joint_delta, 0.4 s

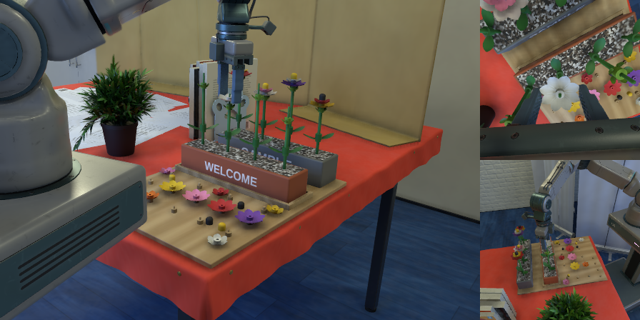R joints -132 -64 -107 94 -64 73 76, 607 -49 208, 0 0 -100, -61 -79 0, 53. Torso joints 564. Base. Camera -351 -485 442, 86 37 -34, 40 -91 4

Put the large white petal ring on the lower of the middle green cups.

R498494493503493492503498 B500500500
